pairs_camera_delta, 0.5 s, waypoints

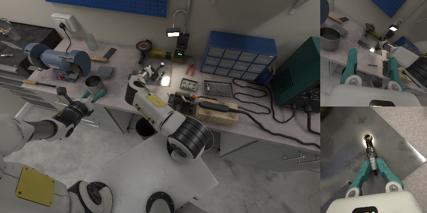R -10 -217 1027, 35 -3 94, 81 52 -28, 11. L -280 -57 600, 27 -66 70, 93 0 -36, 72. Camera 813, 0 -49 -87

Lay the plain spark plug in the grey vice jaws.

R: position x=+0 y=+1 z=+1 rotation rx=-0.1 ry=-0.1 rz=+0.0 grip=+16 | L: position x=+0 y=+0 z=+1
